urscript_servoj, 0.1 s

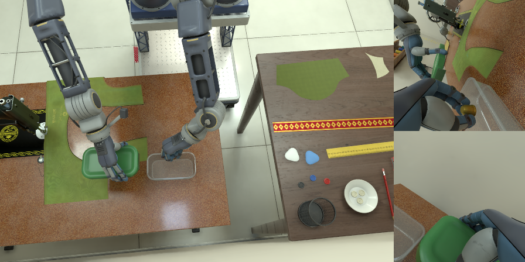R joints 51 62 50 90 -41 8 13, 827 -246 133, 11 35 -93, 99 -5 10, 81, tips 14 -18 99, 18 89 104, 3 87 106, -10 87 103. L joints -30 60 -29 83 -82 -52 36, 809 -100 95, 33 -7 -94, -11 99 -11, 10, tips 13 -25 105, 21 -51 106, 5 -46 105, -8 -35 51. Torso joints 528. Camera 1063 -67 1026, -34 5 -94, 9 100 2
servoj([0.8921, 1.0757, 0.8723, 1.5779, -0.7148, 0.1468, 0.2316]) # right
rq_move(0) # right
set_thumb([0.014, -0.018, 0.099]) # right
set_index([0.018, 0.089, 0.104]) # right
set_middle([0.003, 0.087, 0.106]) # right
set_ring([-0.010, 0.087, 0.103]) # right
servoj([-0.5212, 1.0388, -0.5107, 1.4491, -1.4388, -0.9162, 0.6275]) # left
rq_move(222) # left
set_thumb([0.013, -0.025, 0.105]) # left
set_index([0.021, -0.051, 0.106]) # left
set_middle([0.005, -0.046, 0.105]) # left
set_ring([-0.008, -0.035, 0.051]) # left
set_torso([0.528])

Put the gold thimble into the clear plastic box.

rq_move(5) # right
set_thumb([0.011, -0.008, 0.102]) # right
set_index([0.017, 0.071, 0.108]) # right
set_middle([0.005, 0.077, 0.106]) # right
set_ring([-0.010, 0.082, 0.104]) # right
servoj([-0.5134, 1.0614, -0.5038, 1.4307, -1.4300, -0.9129, 0.6214]) # left
rq_move(255) # left
set_thumb([0.014, -0.030, 0.104]) # left
set_index([0.019, -0.046, 0.105]) # left
set_middle([0.005, -0.045, 0.104]) # left
set_ring([-0.008, -0.034, 0.051]) # left
